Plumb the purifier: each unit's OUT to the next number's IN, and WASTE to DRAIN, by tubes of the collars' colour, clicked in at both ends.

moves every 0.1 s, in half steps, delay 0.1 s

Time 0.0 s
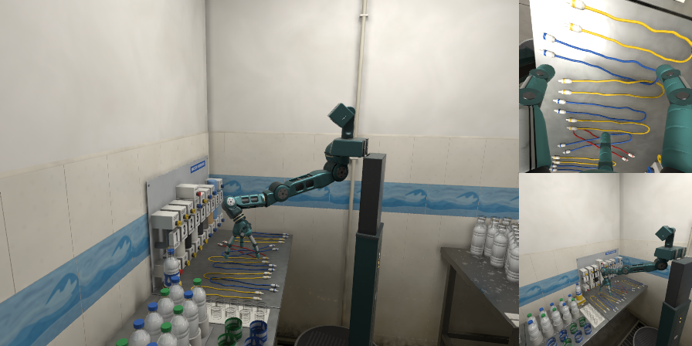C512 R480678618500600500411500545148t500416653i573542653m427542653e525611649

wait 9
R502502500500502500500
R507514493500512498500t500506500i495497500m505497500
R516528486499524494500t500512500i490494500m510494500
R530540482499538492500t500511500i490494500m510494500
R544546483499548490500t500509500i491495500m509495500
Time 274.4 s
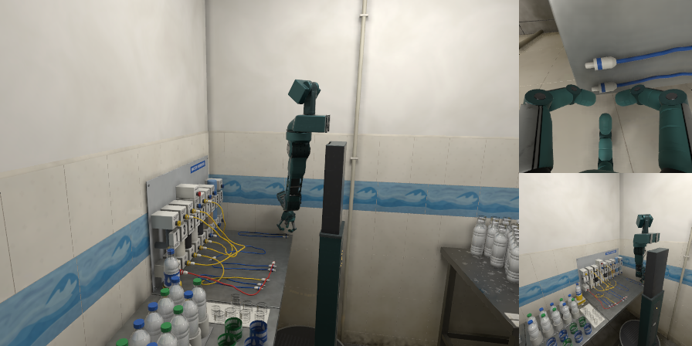C512 R547711771498597524428482567031t500477637i520512636m479512636e546640705

R484538507475508474500
R493534505480506477500
R501526498485504484500
R503516497488502490500
R502510494
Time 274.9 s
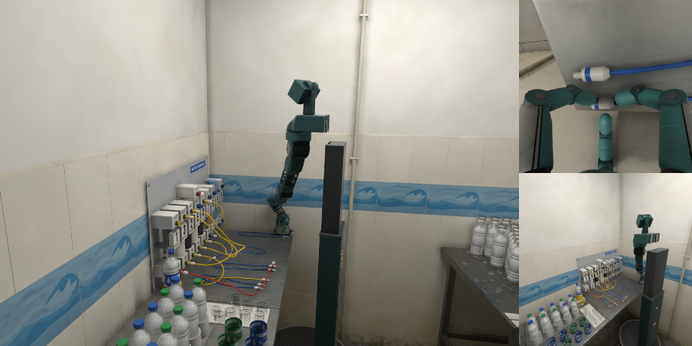C512 R545719772516598508430506572031t500477637i520512636m479512636e537627727

hold
hold
hold
R501500498
Rt500503500i498499501m503498500
R500502500t500505500i496498501m504498500
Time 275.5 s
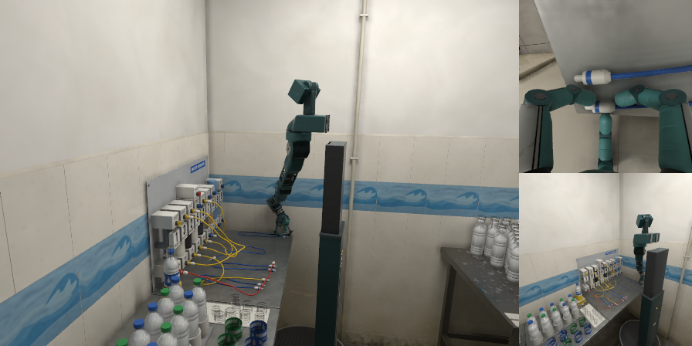C512 R545719771516598507430507572029t500477637i520511636m480512636e537625728

Rm504498500
R500502500t500504500i496498500m504498500
R500504500t500503500i496498500m504498500
Rt500504500i496498500m500500501
R500504500t500500499i499500500m501499499
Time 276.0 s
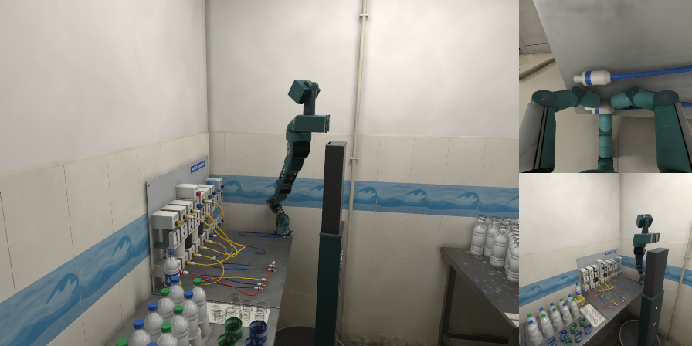C512 R545720771516598507430507572018t500483637i514508636m484509637e537624729

Rt500507495i491495494m511493492
Rt500513490i483490486m520488484
R503504500t500517488i479488482m524486480
hold
Ri481489484
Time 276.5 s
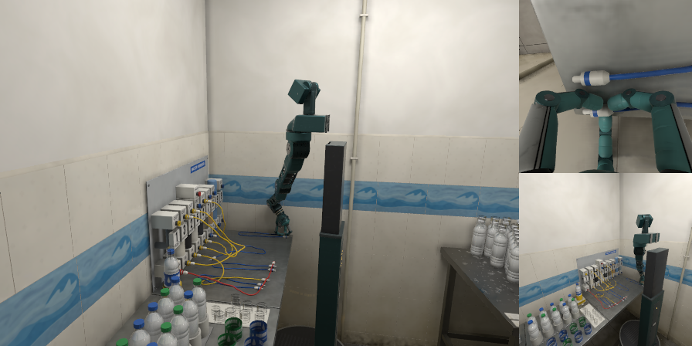C512 R545720772516599507430506571012t500488635i511506634m484509635e536624730

R501502498500502497500t500513489
Rm525486481
Rt500514489i481489483
hold
hold
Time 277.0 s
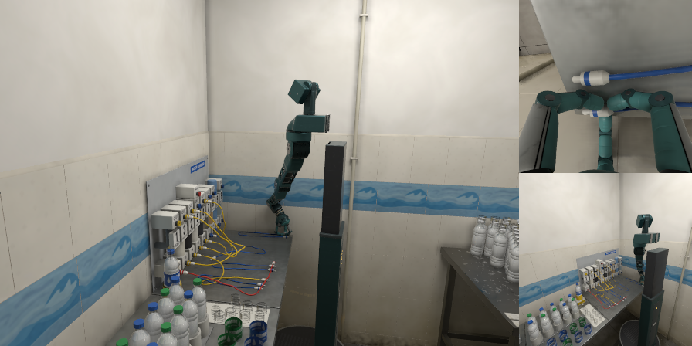C512 R545720772516598506431507572012t500488635i510506634m484509635e536622732

R495486496495490490500
R487468494487478481500
R473442495480466475500t500513490i482490485m524486483
R460424500474456472500t500509493i486492490m520489488
R449416504471448475500t500510492i485491488m521488486
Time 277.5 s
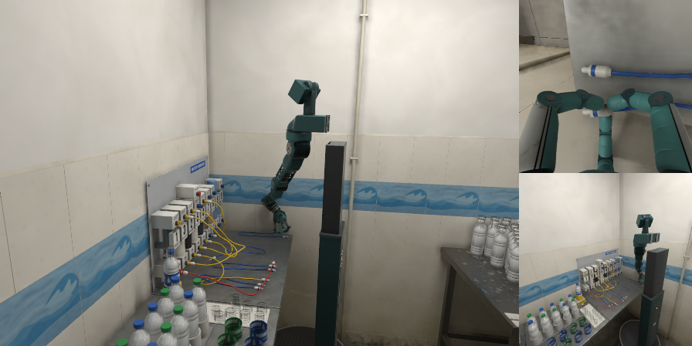C512 R541710771530595499420526553012t500488635i510506635m484509636e528620731

R440414512472444484500t500512490i483490485m523487483
R434422512470444495500t500514488i481489482m525485480
R432430515471442504500t500515488i480488481m526485479
R429434513476442513500
R431438504480442520500
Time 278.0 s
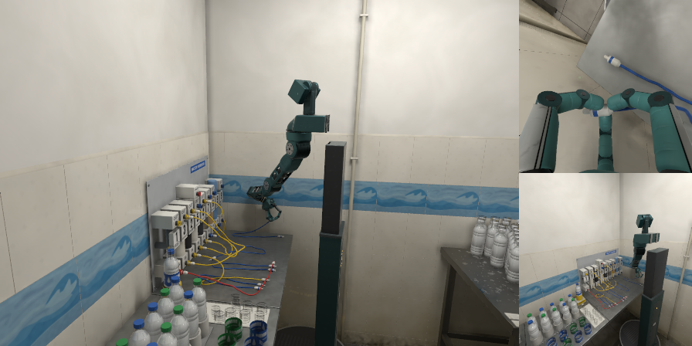C512 R524690774535593493406535500011t500489635i510506635m484509636e520622725

R438440489486446522500
R446440477492448525500
R455438464496448526500
R461436453499448528500
R467434443501446530500
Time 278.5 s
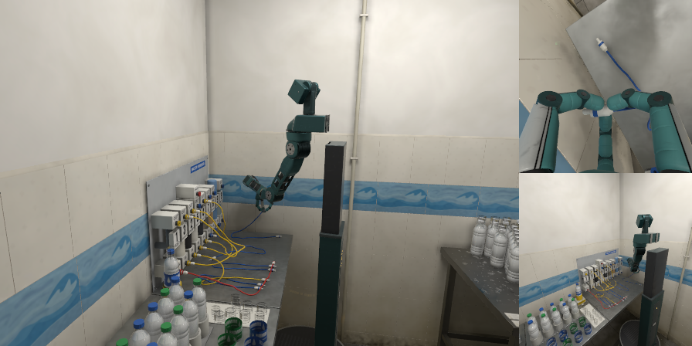C512 R510674768516599500412514454011t500489635i510506635m484509636e524634709

R469434434502444528500
R466438432501442527500
R461446432498440524500
R453464441496438520500
R444486452494436513500
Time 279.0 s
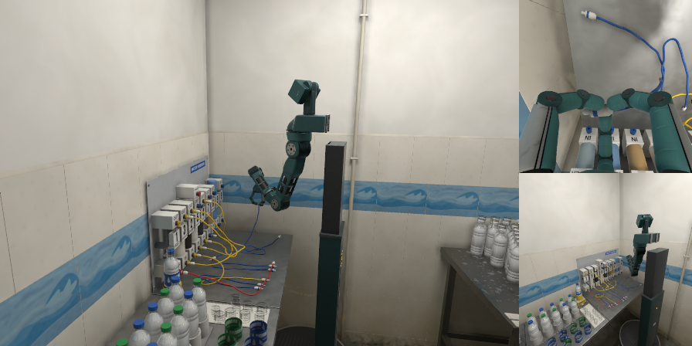C512 R499660752492600502446497416011t500489635i510506635m484509636e531640696

R435518465493436508500
R430550477493438505500
R429580484493442502500t500513490i482489484m525486482
R434598488493448502500t500515488i480488481m526485479
R437608488495452503500
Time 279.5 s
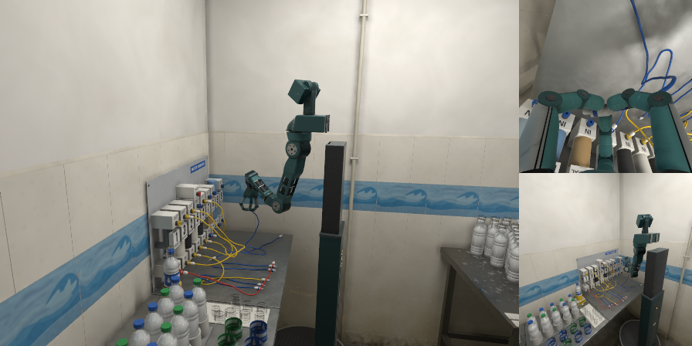C512 R482674745491599491497491400011t500489636i510506635m484509636e531641692

R439610482496456505500m527485479
R433602477499458507500
R420588474502456513500
R403566472507452516500
R389540476510450516500
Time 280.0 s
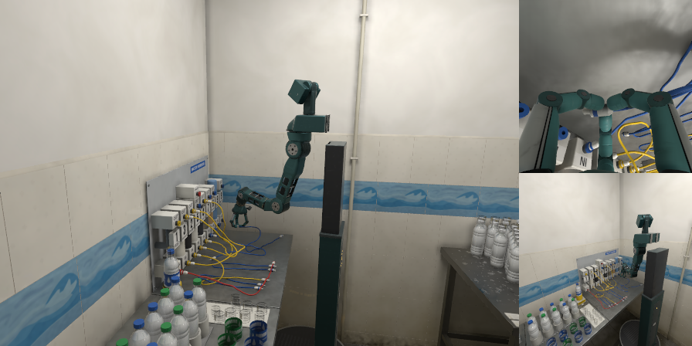C512 R462697740489599487538492408011t500489636i510506635m484509636e528641691

R395524478512458513500
R416516484509468511500
R451512490506482508500
R479504497
R497500500502498501500t500514489i481489483m525485481
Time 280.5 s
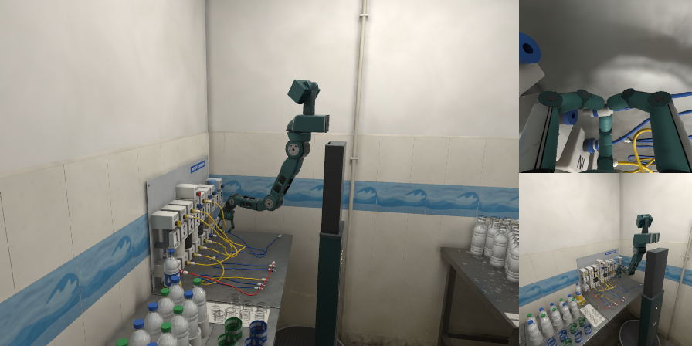C512 R444702736485598490559501420011t500489636i510506635m484509636e520637693

Rt500510492i485491488m521488486
hold
hold
hold
hold
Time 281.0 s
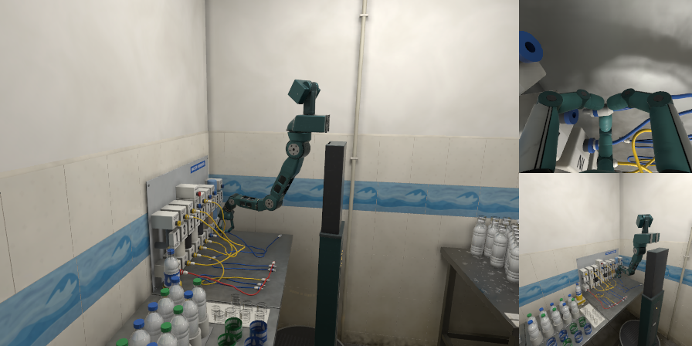C512 R445701736485598491560502420011t500489636i510506636m484509637e520637693

R493494502498502499500
R485488503497502497500
R482490503
R487498502
R490500502
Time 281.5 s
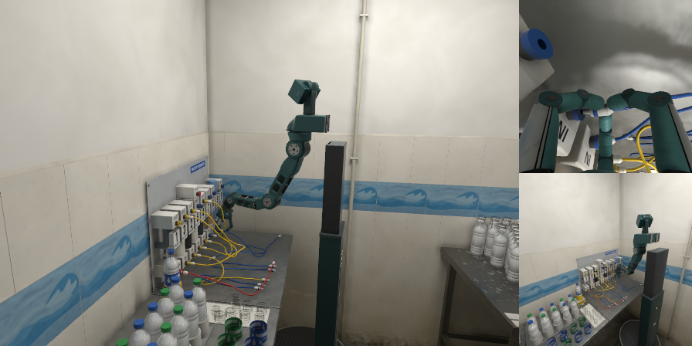C512 R442700737486598489559500419011t500489636i510506636m484509637e517636695

R490498502
R489496504
R486494504t500512490i483490485m524486483
R486494504t500514488i481489482m526485480
R488494505502502501500t500515487i479488480m527484478
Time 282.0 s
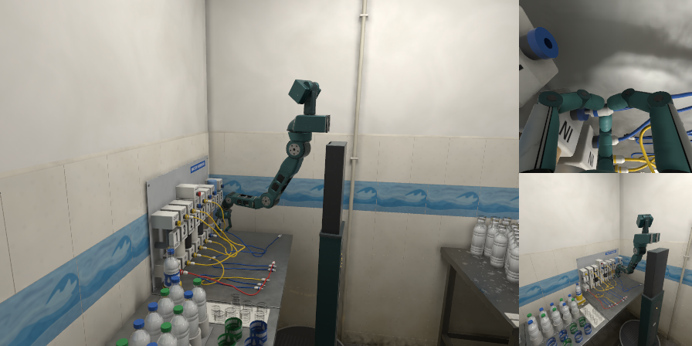C512 R441700737487599489559499419011t500489636i510506636m484510637e515635696

hold
R489494504
hold
R483494504
R478492507
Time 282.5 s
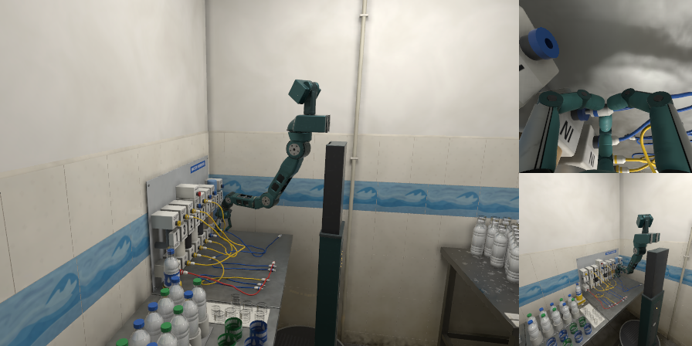C512 R440700737487599490559499419011t500489636i510506635m484510637e515634696

R472492508
R472490508
R467490508
R462488510
R462488510
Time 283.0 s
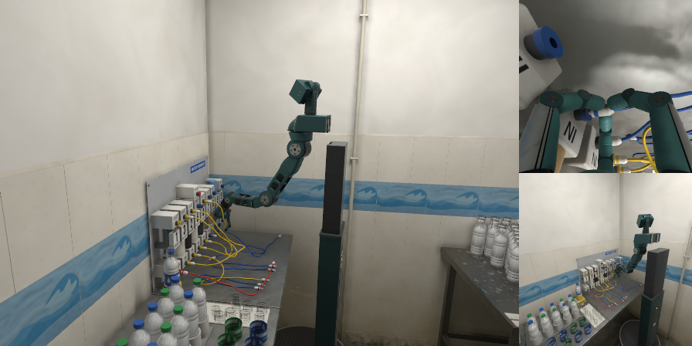C512 R439700738488599489559498419011t500490636i510506636m483510637e512633697

hold
R471490509500500503500
hold
hold
R479492506
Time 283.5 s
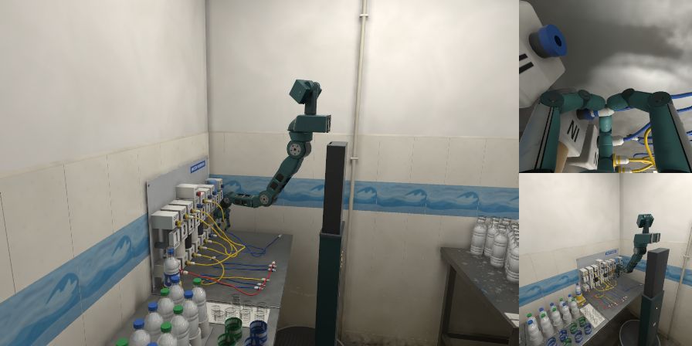C512 R439700738488599490559499419011t500490636i510506636m483510637e512633697

R490494502
R498496499
R505500497
R508500497
hold
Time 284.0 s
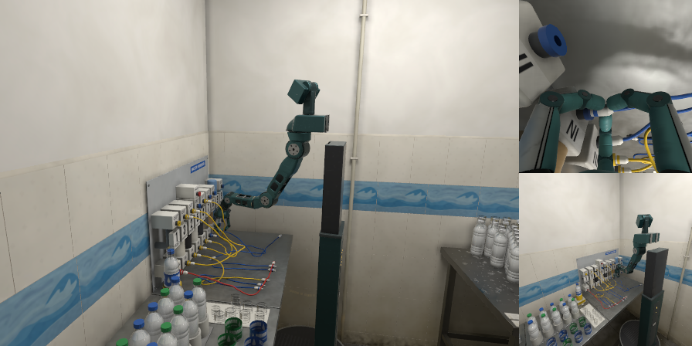C512 R439700738486598490559500419010t500490636i509505636m483510637e514634696

hold
R505500497t500515487m528484478
R503500497500500500500t500509491i486492487m522488485
Rt500497497i499500496m508495494
R504500495t500488501i510505500m498501499
R502500494t500487501i511507501m496502499
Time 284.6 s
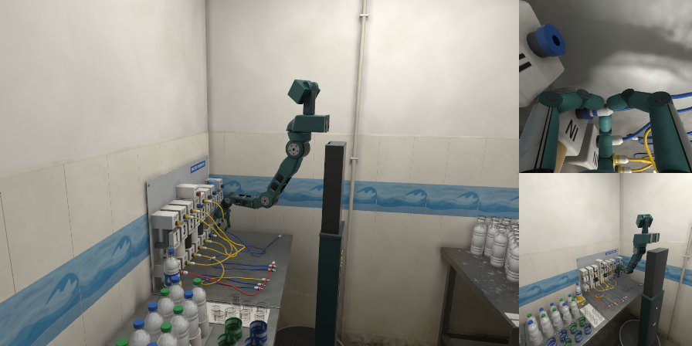C512 R439700737486598490559500419014t500486636i511506634m483510636e514634696

R501498496t500487502i512507503
R500494500t500490501i510506503
R502490501t500492500i508505502
R505482504
R509472505i504502501
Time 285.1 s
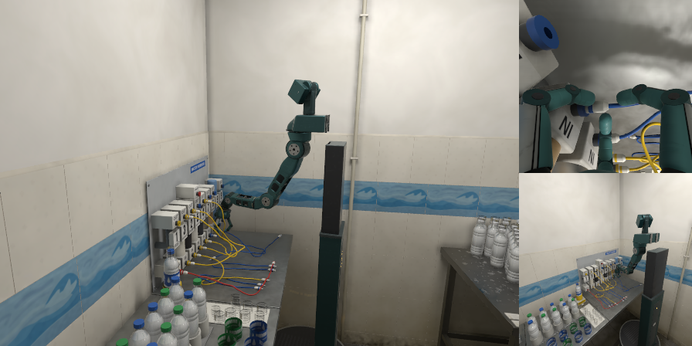C512 R440699735486599490559500420035t500474636i524514637m479512636e516635695

R518466507i501501501
R525468505t500499500i497498500
R517480502t500504500i496497499
R506492500t500505500
hold
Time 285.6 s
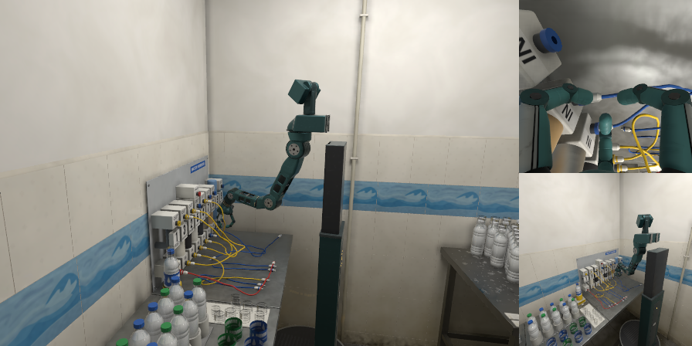C512 R444692736486598490559500419033t500475636i522512636m479512636e519637694

Ri499499500
R500500500
hold
R516500503500504500500
R540502505500512500500
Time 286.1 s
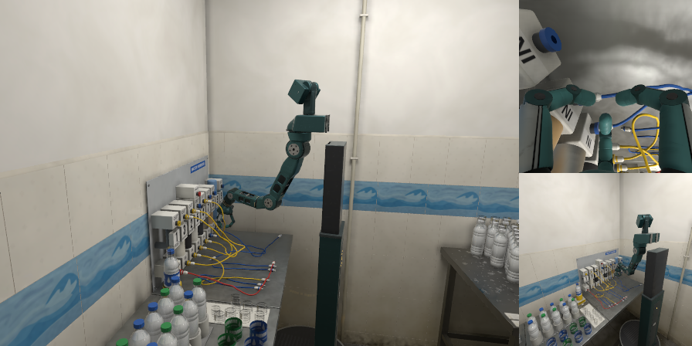C512 R444693737486598490558500419031t500477636i521512636m479512636e519637694

R572504511501524498500
R599506516501534496500
R615506522501542496500
R620508526501548496500
R616508531501554493500
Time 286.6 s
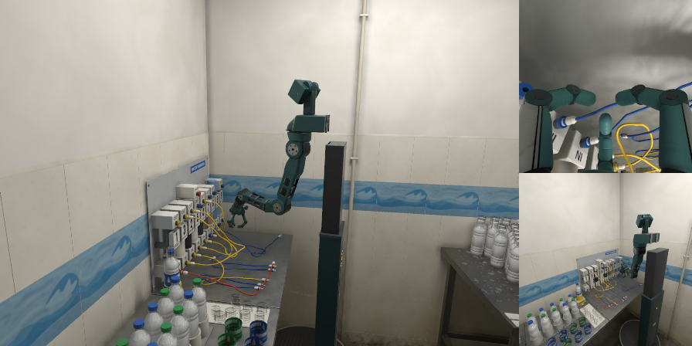C512 R469694741485599495531500405031t500477636i521512636m479512636e535643687

R609508535501560493500
R598504539502562491500
R588504541504564493500
R584502540504564493500
R582504539504564493500
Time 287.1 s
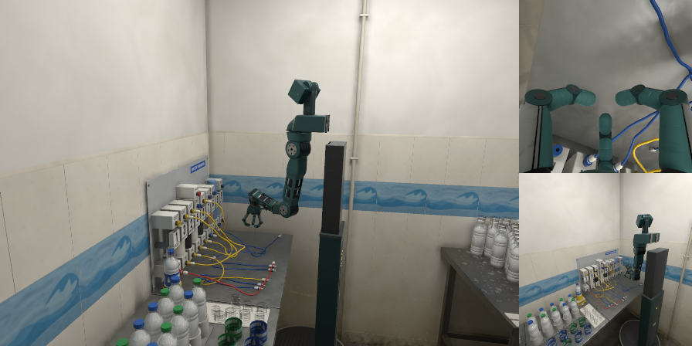C512 R495695750490599503476501403031t500477636i521512636m479512636e542644684

R585502536507564492500
R586502534507564492500
R587502530507562492500
R589502529508562494500
R590514524508562494500
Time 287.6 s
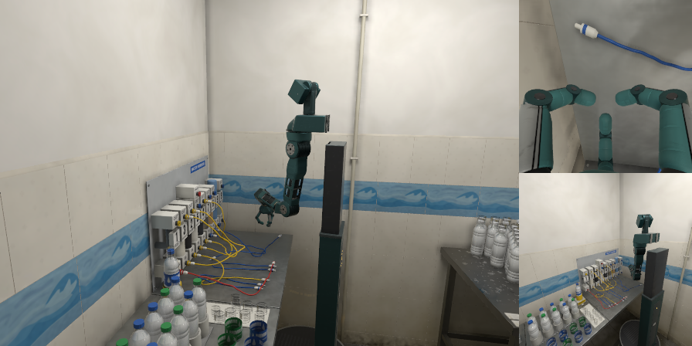C512 R517696759500599512428508431031t500477636i521512636m479512636e543644686

R589536526508562494500
R576550522506552492500
R554550517504536495500
R529536509503520497500
hold
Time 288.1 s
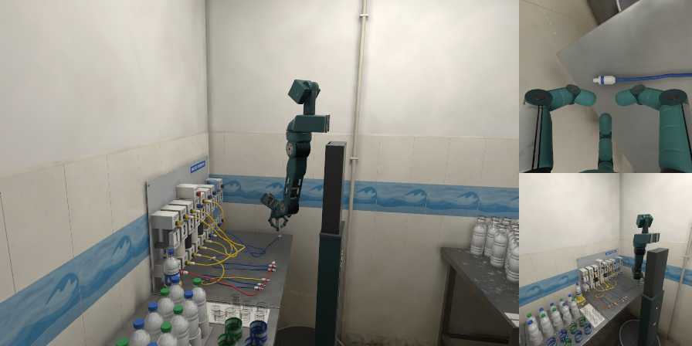C512 R535706764509599514407513465031t500477636i521512636m479512636e543643690

hold
hold
R500500500
R500504500
R504516498
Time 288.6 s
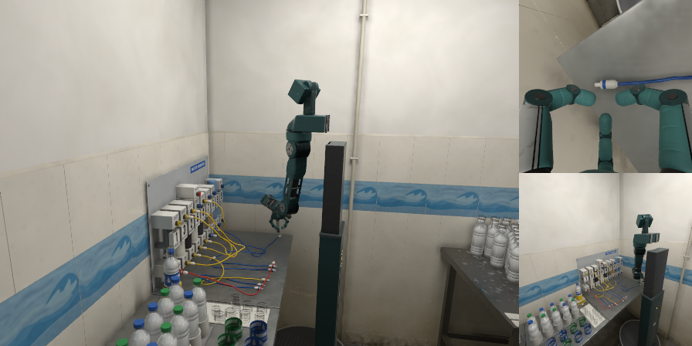C512 R535707764509598515407514465031t500477636i521512636m479512636e543643691

R505530497502498501500
R508540494
R506542492
R505538494
R501534498
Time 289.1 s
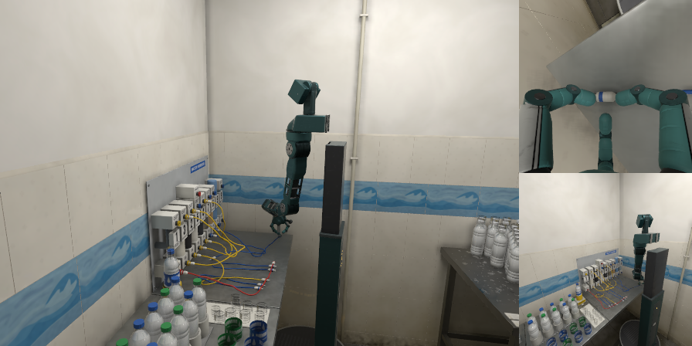C512 R536716762509598515408514464031t500477636i521512636m479512636e543644690

R500524500
R500516500
hold
hold
hold
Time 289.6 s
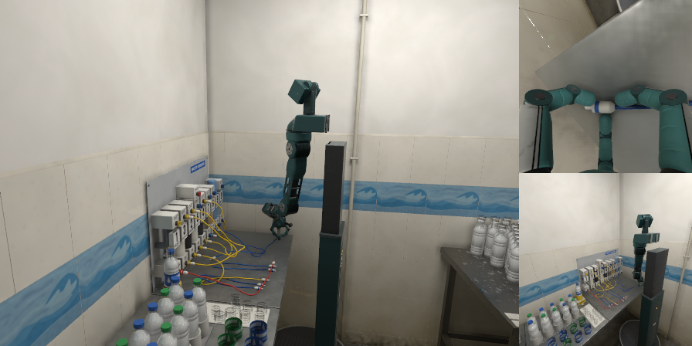C512 R536720762509598515408514464030t500477636i520511636m479512636e543643691

Rt500504500i497498501m504498500
R500502500
Rt500504500i496498501m504498500
Rt500504500i496498500m504498500
Ri496498500m504498500
R500502503t500499500i496498500m500500501
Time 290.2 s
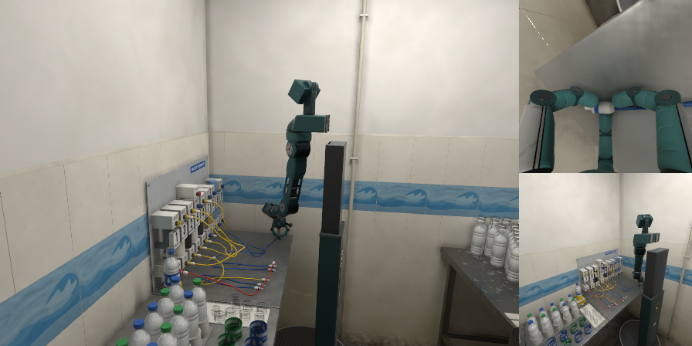C512 R536720762509598515408514464020t500482637i515509636m484509637e543643691

Rt500500499i500500501m501500499
Rt500507496i492495495m510494494
R500502500t500514491i484491487m518490486
Rt500517488i479488481m523487480
Rt500516488i480489482m524486480
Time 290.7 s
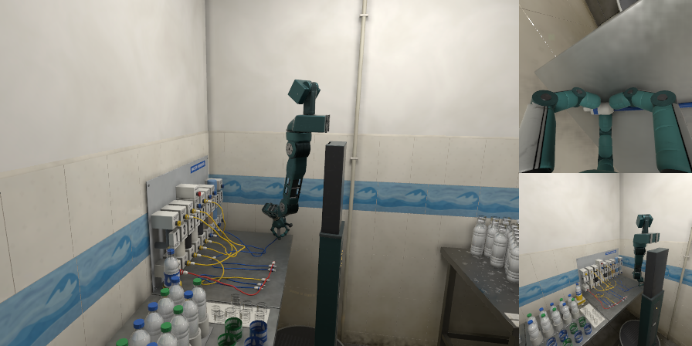C512 R536720762509598515408514464014t500486635i511506634m484509636e542643691

Rt500514489i481489484
R500502500t500514489
hold
R500502500t500511492i485491488m522488485
hold
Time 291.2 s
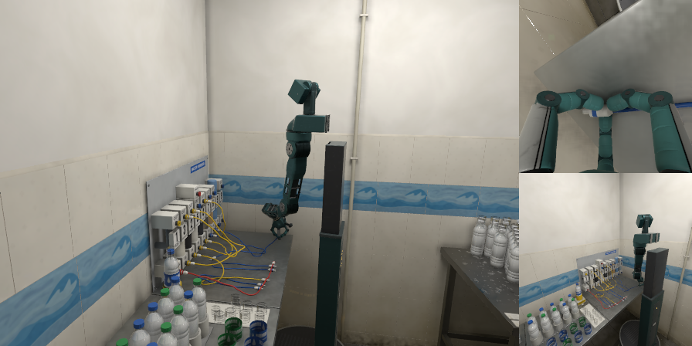C512 R536720762509598515408514464011t500488635i510506634m484509636e542643691

R500504500t500513490i483490485m524486482
Rt500514489i481489483m526485480
hold
hold
Ri481489483
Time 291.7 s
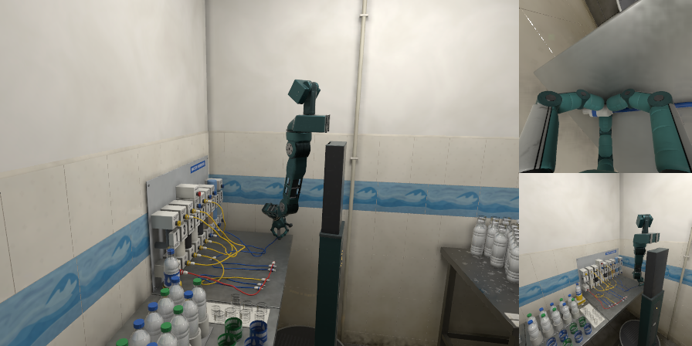C512 R536720762509598515408514464011t500489635i510505634m484509636e542643692

hold
hold
hold
R491478495500490500500
R479450490500482497500
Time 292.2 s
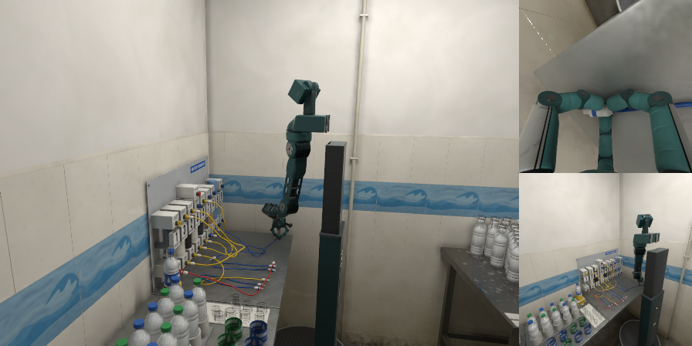C512 R536719762508599515408513462011t500489635i509505634m484509636e543643690

R467418483500474497500i482490484m525486481
R461396475503468497500i481489484m526485481
R459386471501464498500t500514488i480489482m527485479
R461384469501464498500
R464384472501464498500
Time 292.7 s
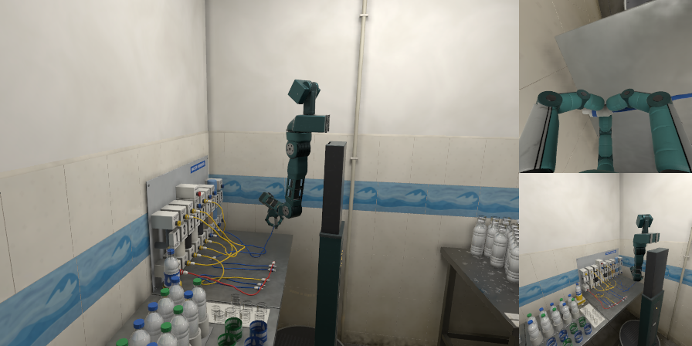C512 R526693756506598518423516439011t500489635i509505635m484509636e547645681

R465384470501462498500
R465386464503462500500
R460390458502460501500
R450402447500456503500
R440416438499454502500
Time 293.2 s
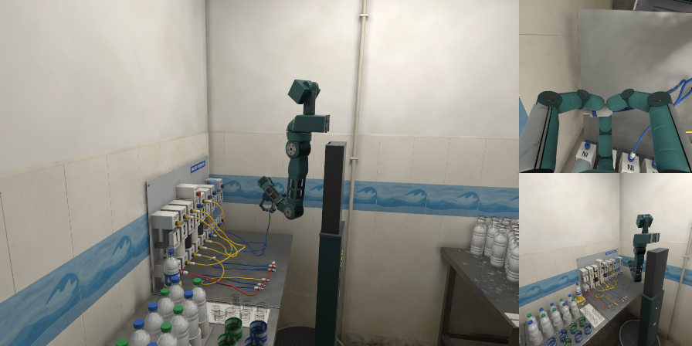C512 R516665746499598521448518416011t500489635i509505635m484509636e547645678

R428434428497454503500
R420452421496454505500
R417466416493456505500
R416472410493456505500
R416474407492456506500
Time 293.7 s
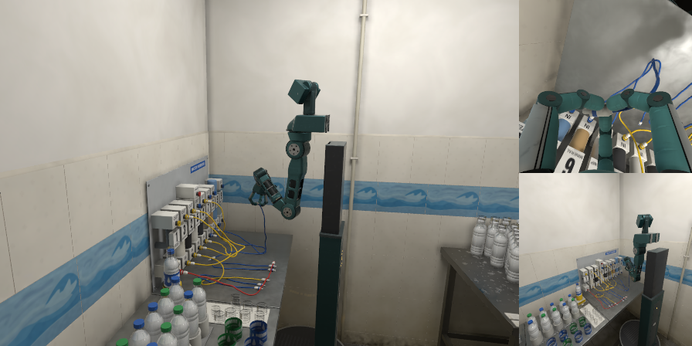C512 R496653726488598517484515402011t500489635i509505635m484509636e542645679

R419478407492456506500
R419478407493456505500
R419478407495456506500
R417478406495456506500
R417480406493458505500
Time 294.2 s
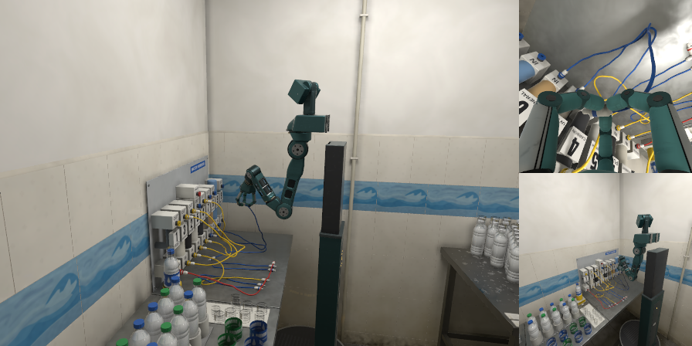C512 R475647702480598506522511403011t500489635i509505635m484509636e532643677

R417482406493462502500
R415482409493464502500
R410484415493466502500
R403486422494470500500
R397486430496476499500
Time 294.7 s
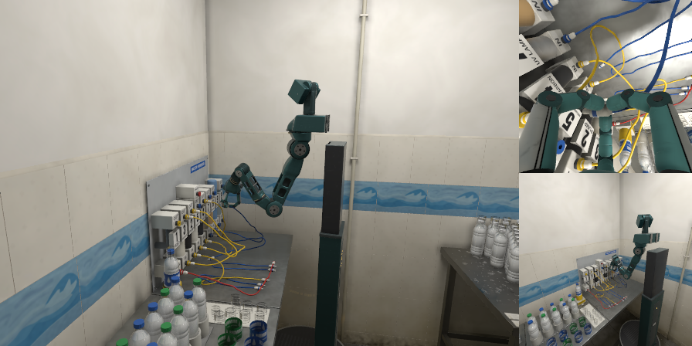C512 R452643680479598495551507414011t500489635i509505635m484509636e516638671

R397488439496480499500
R414492453496484499500
R438494471497490500500
R469496487
R490498497499498502500t500513489i482490484m525485481
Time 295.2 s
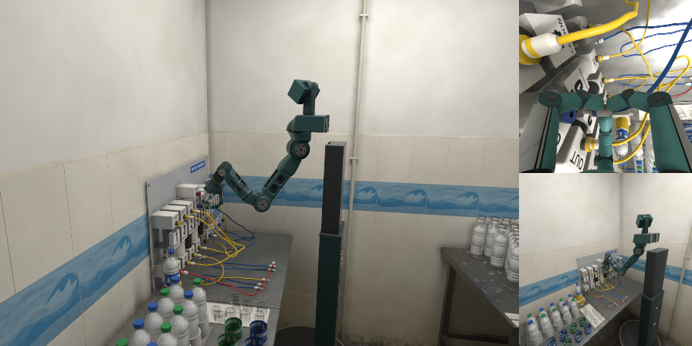C512 R433641669481598491561504421011t500489635i509505635m484509636e502630668

Rt500510492i486492489m521488486
hold
hold
hold
R490498502498502499500
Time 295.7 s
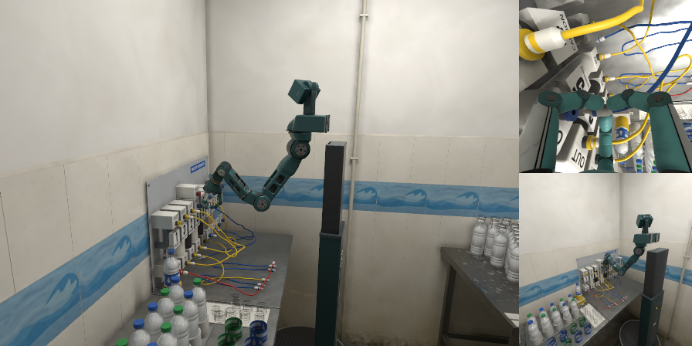C512 R433641669481598490561504421011t500489635i509505635m483510637e503630668

R482494506498502496500
R482494506500502497500
R486498504
R489500501
R489498501
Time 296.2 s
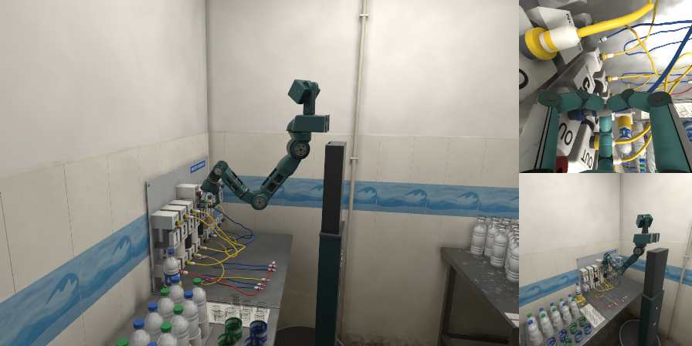C512 R429640670483598490561503420011t500489635i509505635m483510637e499628668

R487498502i485491487m523487484
R485498503t500512490i483490485m525486482
R485498503t500514488i481489482m526485479
R486498501t500515488i480488481m527484478
hold
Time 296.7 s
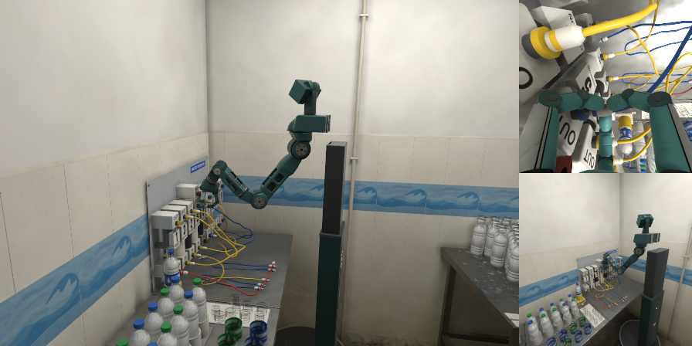C512 R428640670483598490561503421011t500489635i509505635m483510637e498627668

hold
R486498501
R479498503
R473498503
R469498502
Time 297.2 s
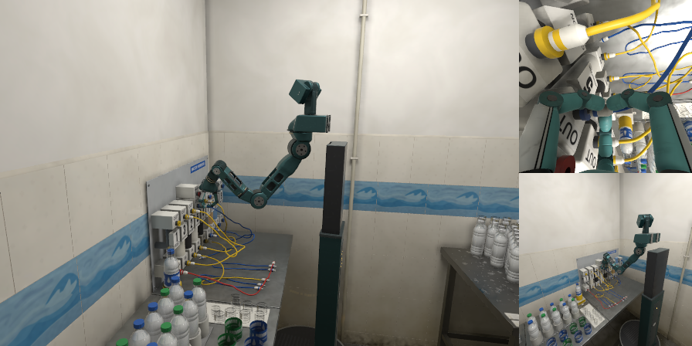C512 R428640670483598490561503421011t500490635i509505635m483510637e497626668

R465498504
R462496504
R462496504
hold
hold
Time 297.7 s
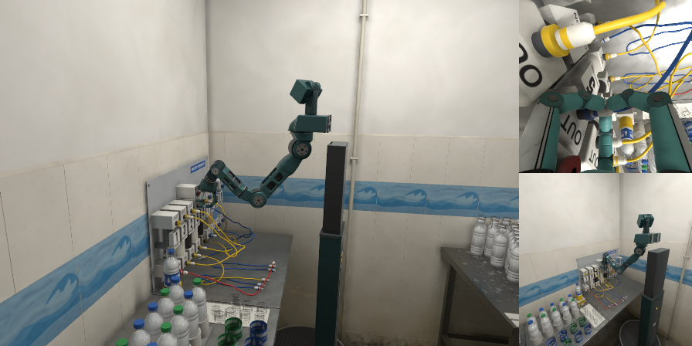C512 R427640671483598491561503421010t500490636i509505635m483510637e496626668

R477498502
R489498501
R498500499
R506500500
R507500498
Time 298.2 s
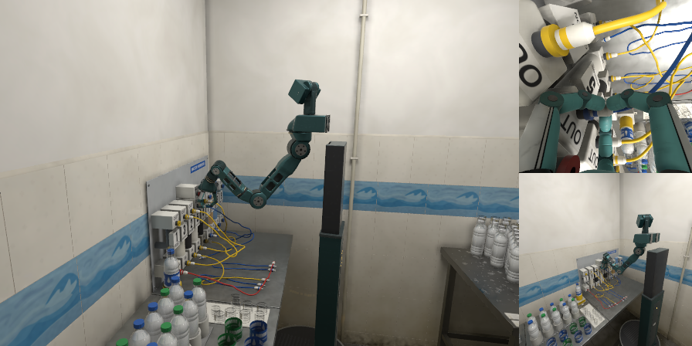C512 R427640671482598490561503421010t500490636i509505635m483510637e498627668

hold
hold
R503500500t500512489i482490483m526485480
Rt500502495i493496492m515491490
Rt500491501i506504500m502499498
R501500498t500487502i511507501m497502499
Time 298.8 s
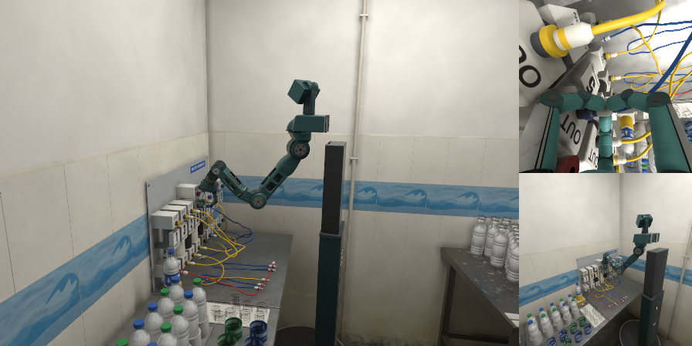C512 R427640670482598490561503421011t500489636i509505635m483510637e498627668

R501500498t500486502i513507502m496502499
R500498500t500487502i512507503
R499496502t500490500i509505502
R500490503i507504502m500500501
R503482505t500494500
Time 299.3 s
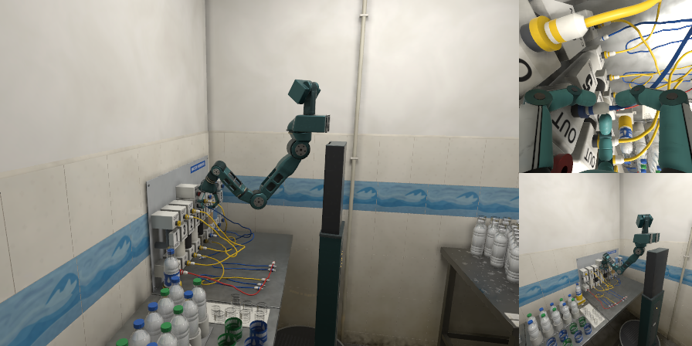C512 R428640669483598490561503421032t500476636i522513636m479512636e498627667

R509472508
R518466507t500496501i501501501
R525466508t500498501i498499500
R519478503t500504500i496497499
Rt500505500i495497499
